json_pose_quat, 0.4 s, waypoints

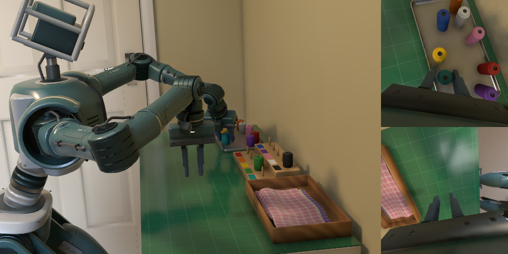R 380 -260 133, 0 0 -100, -100 1 0, 24. L 565 371 28, 25 43 -87, 87 -49 0, 38. Base. Camera 262 -1543 582, 9 96 -25, 99 -11 -6
{"right": {"position": [0.380, -0.260, 0.133], "rotation": [0.001, -0.703, 0.711, 0.002], "gripper": 0.024}, "left": {"position": [0.565, 0.371, 0.028], "rotation": [0.129, -0.835, -0.487, -0.223], "gripper": 0.038}, "base": [0.000, 0.000, 0.000]}

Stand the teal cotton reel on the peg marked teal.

{"left": {"position": [0.566, 0.370, 0.028], "rotation": [0.131, -0.835, -0.486, -0.222], "gripper": 0.000}}
